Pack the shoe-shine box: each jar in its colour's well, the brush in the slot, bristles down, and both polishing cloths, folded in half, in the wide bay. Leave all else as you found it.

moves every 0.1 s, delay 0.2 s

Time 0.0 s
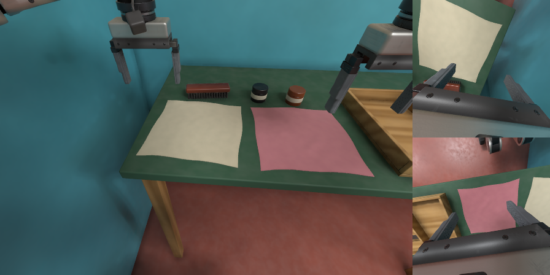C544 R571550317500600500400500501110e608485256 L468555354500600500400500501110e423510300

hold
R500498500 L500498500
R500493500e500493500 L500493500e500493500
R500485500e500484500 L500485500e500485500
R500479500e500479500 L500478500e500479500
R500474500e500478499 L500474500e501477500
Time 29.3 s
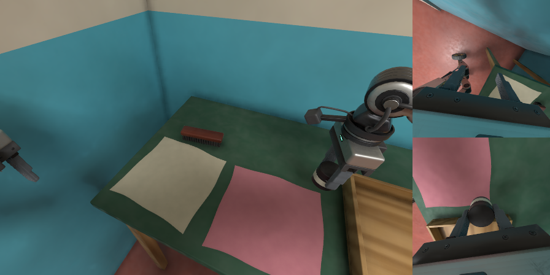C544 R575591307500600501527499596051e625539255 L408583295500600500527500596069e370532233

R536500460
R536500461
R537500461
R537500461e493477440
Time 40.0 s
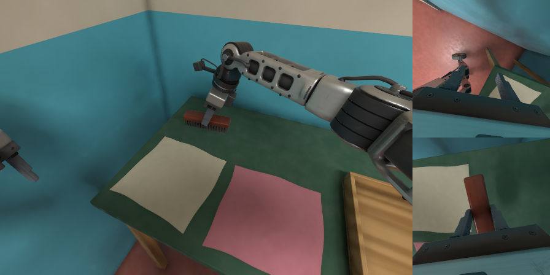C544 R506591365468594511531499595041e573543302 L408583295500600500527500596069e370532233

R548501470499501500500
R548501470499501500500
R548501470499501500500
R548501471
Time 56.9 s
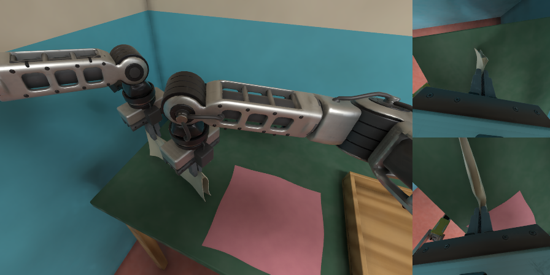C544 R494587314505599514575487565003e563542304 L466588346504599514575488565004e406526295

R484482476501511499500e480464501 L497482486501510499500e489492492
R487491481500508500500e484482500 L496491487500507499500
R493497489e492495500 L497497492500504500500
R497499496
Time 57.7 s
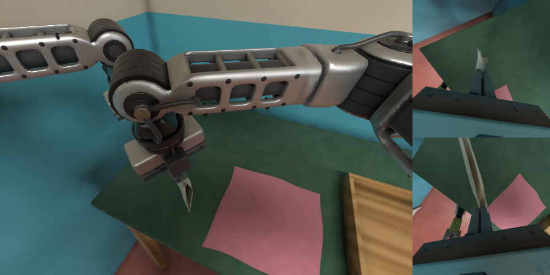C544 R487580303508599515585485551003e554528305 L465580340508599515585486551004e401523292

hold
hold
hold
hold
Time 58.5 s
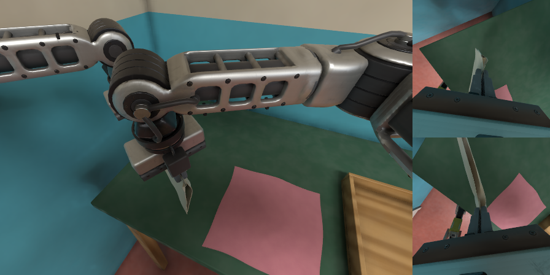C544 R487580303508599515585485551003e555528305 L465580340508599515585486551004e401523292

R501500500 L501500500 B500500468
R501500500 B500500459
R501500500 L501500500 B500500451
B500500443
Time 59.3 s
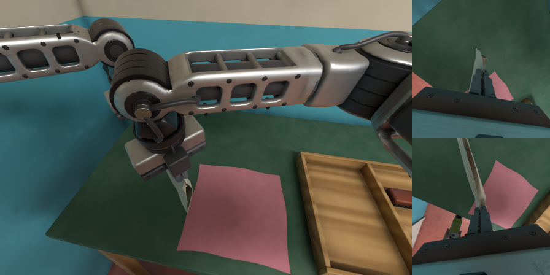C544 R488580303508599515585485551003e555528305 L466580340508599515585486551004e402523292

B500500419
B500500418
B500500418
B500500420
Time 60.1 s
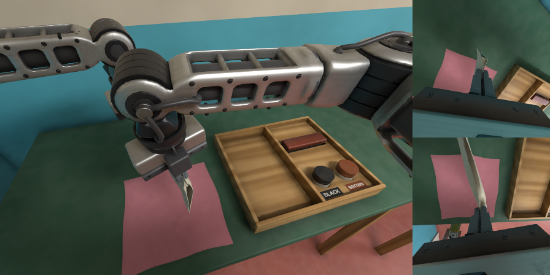C544 R488580303508599515585485551003e555528305 L466580340508599515585486551004e402523292

B500500442
B500500449
B500500458
R499500500 L499500500 B500500467
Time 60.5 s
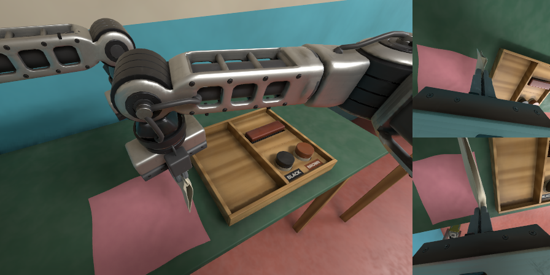C544 R488580303508599515585485551003e555528305 L466580340507599515585486551004e402523292

B500500476
L499500500 B500500486
R499500500 L499500500
hold
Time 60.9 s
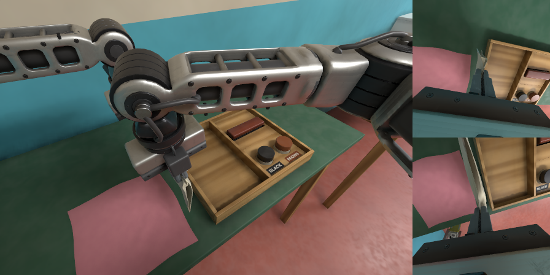C544 R488580303508599515585485551003e555528305 L465580340507599515585486551004e401523292

L499500500
hold
hold
hold
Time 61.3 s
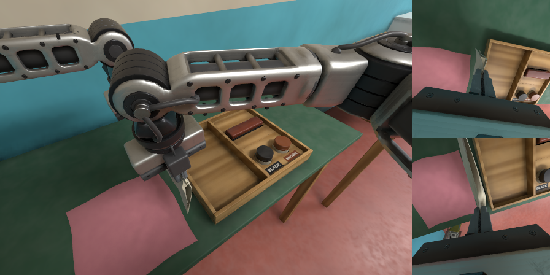C544 R487580303508599515585485551003e554528305 L465580340508599515585486551004e401523292

hold
hold
hold
hold
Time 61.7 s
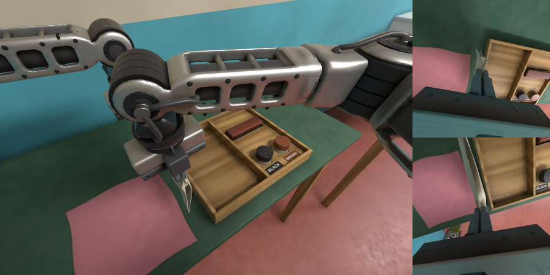C544 R487580303508599515585485551003e554528305 L465580340508599515585486551004e401523292

hold
hold
hold
R507509505 L506509505500499500500
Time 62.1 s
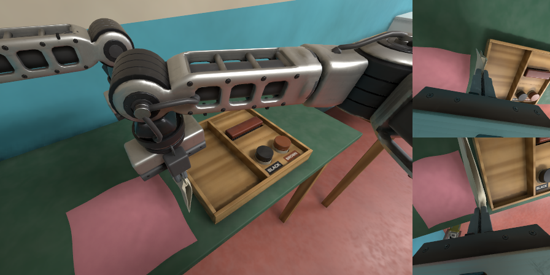C544 R487580303508599515585485551003e554528305 L465580340508599515585486551004e401523292

R514518511500499500500 L512518510
R520525516500498500500 L517525514500498500500
R523527518500498500500 L519527516
R524527518500498500500 L522527516500498500500
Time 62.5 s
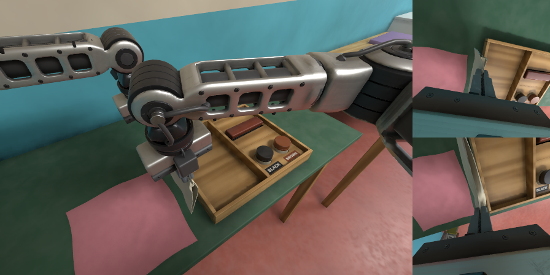C544 R492586307508599515584485552003e560531305 L470586344507599515584486552004e406526295

R525523518 L524523517
R526520518 L525519518
R526518518 L526518518
R525518517 L525518517501500499500
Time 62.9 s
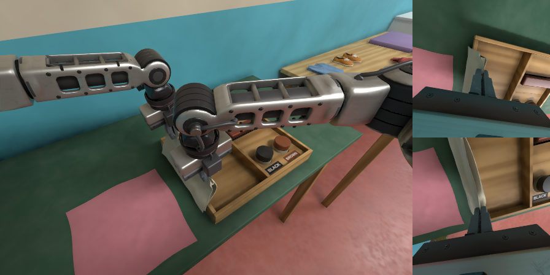C544 R503596315508599515583485554003e571536303 L480597351507599515583486554004e418532301

R523518515 L523518515e529508508
R521518514 L520518513
R519519512 L519519513
R518520512 L518520512
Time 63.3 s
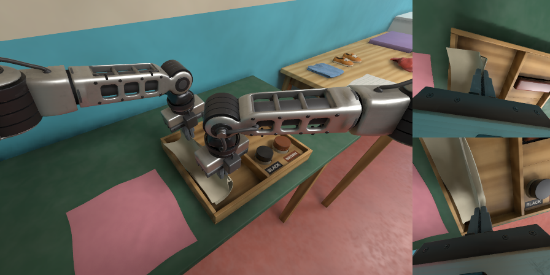C544 R513605322508599515583485554003e579540300 L490605358508599515583485554004e431537305

R517520512 L517519512
R516518511 L516518511
R514515508 L514515509
R508509505 L508508505
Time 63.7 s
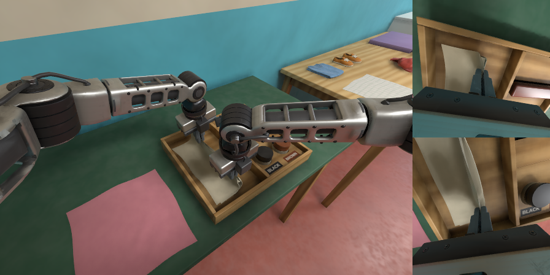C544 R521613327508599515583485554003e584543298 L497613363508599515583485554004e443543305

L502503502
hold
hold
hold
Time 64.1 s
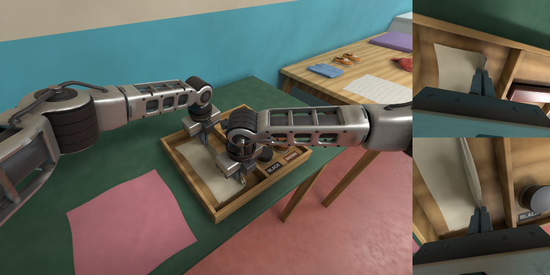C544 R523615328508599515583485554003e585544297 L499616364508599515583485554004e447544305

R500500500500500500523 L499500500500500500523
hold
L500500500
hold
R501500501 L502500500
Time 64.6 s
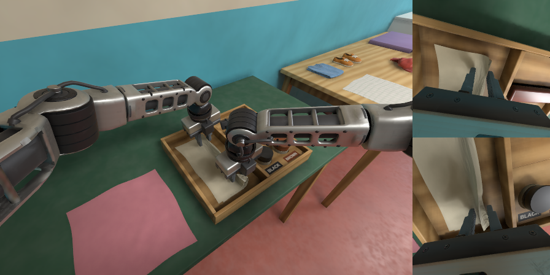C544 R523615328508599515583485554026e585544297 L499616364508599515583485554027e446544305

R507500504 L507500504
R512498508 L512499508
R513492509 L513493508
R509485506 L509485506
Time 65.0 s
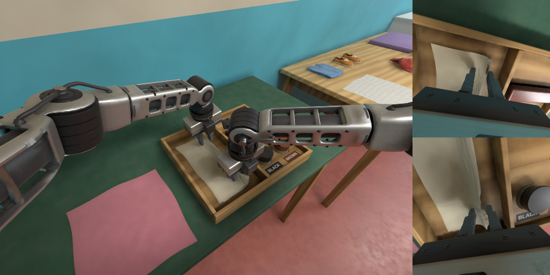C544 R525615330508599515583485554026e587544297 L502615366508599515583485554027e451545304

R501473501 L501473501
R493466495 L493465496
R483467489 L483466490
R477473485 L478473485e460480502
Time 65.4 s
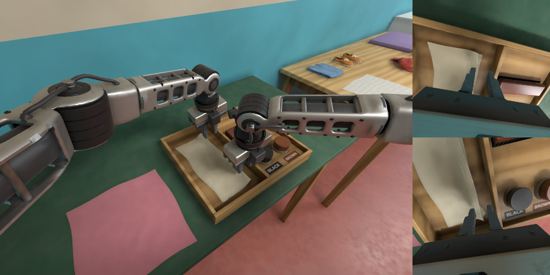C544 R526605330507599516583485553026e589539296 L503605366508599515583485554027e450540305

R479481486 L479481486e467482500
R485488490 L485488490e477489498
R492494495 L493494494
hold
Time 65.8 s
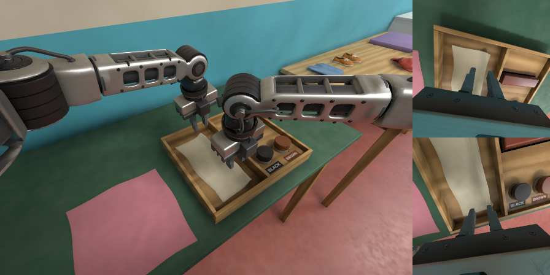C544 R518596325508598516583485553026e584535299 L495596361508598516583485554027e436533306

L500500500
hold
R499500499500500500540 L498500499500500500540
R492501493499500500540 L491501493499500501540
R482502484498500501524 L482502485498500501536
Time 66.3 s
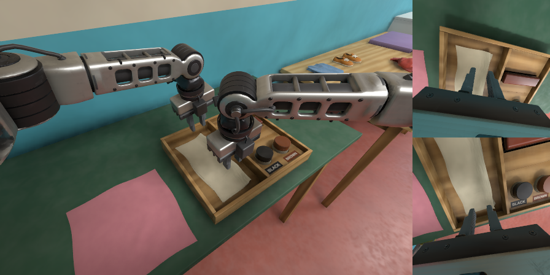C544 R517595325508598516583485554030e583535299 L494595360508599515583485554027e435532305

R471503475497500501500 L471503476497500501500
R464504468496500502500 L464503469496500502500
R460504465496500502500e467504508 L460504465496501502500
R460504464496500502500 L459504464496501502500
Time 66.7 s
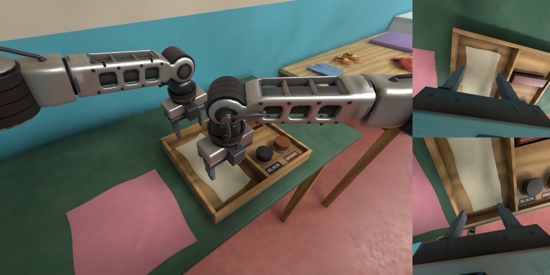C544 R508596317506599512583488554070e574537302 L485596353506599512583488554070e422532302

R460504464496500502500 L458504464495500502500
R460504464496500502500 L458505465495500503500
R459505464495500502500 L459506465495500503500
R460507465495500502500 L460508465495500502500e466497475
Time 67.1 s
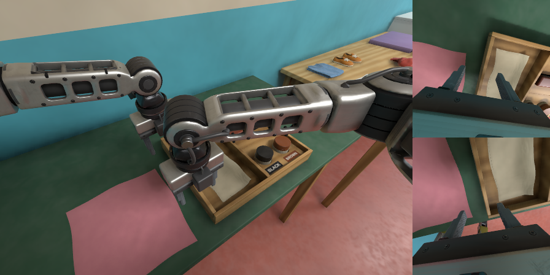C544 R491598301503600506584494554070e559539304 L467598338503600507584494554070e404532294

R464513468497500502500 L463513468496500502500e470498474
R468520472498500502500 L467519472
R473526476 L473526476498500501500
R477529480 L477530480
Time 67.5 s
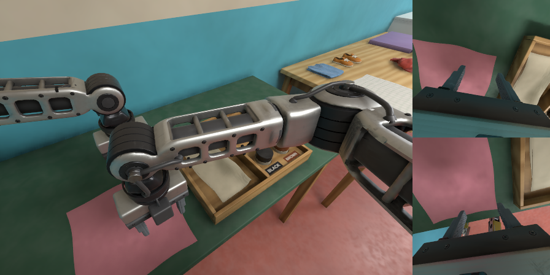C544 R475602287501600501584498555070e543545303 L450602324500600501584499554070e390532283

R481529484 L481530484
R485525487 L485525488
R492519492 L491518493
R497513498 L496512497
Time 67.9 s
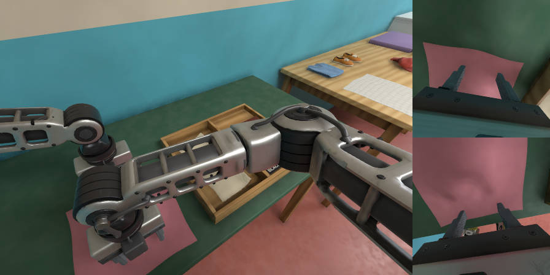C544 R465614279501600500584499555070e533551298 L441614315500600500584500555070e385536276

R500506500 L499507499
R500502500
hold
hold
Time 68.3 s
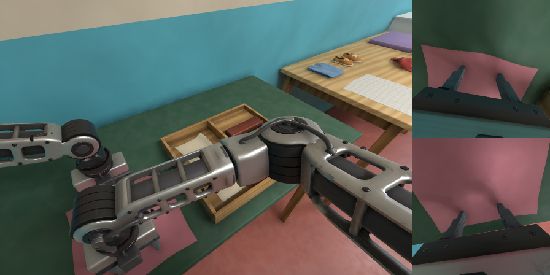C544 R464619278500600500584500555070e532553297 L439619314500600500584500555070e384538275

hold
R499503500 L500503500
R499505499 L500506499
R499504499500499500500 L500505499
L500502499500499500500
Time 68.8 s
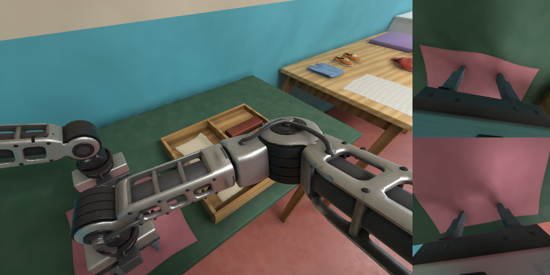C544 R463620278500600500584500555070e532554297 L439620314500600500584500555070e385538276

hold
hold
R499502499500500500490 L500503500500500500490
R499502499500500500490 L500503500500500500490
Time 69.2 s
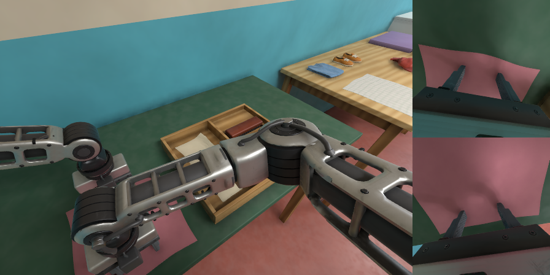C544 R463620278500600500583500555070e531554297 L439620314500600500584500555070e384538276

R500502500500500500490 L500502499500500500490
R500502500500500500490 L500503499499500500490
R500502500500500500490 L500503499499500500490
R500502500500500500490 L500502499500500500490
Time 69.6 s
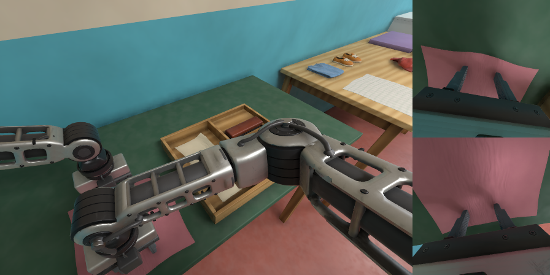C544 R463620278500600500584500555051e531554297 L439620314500600500584500555051e384538276

R500502500500500500490 L499503499500500500490
R500502500500500500490 L499503499499500500490
R500502500500500500490 L499503499499500500490
R500502500499500499490 L500503500500500500490
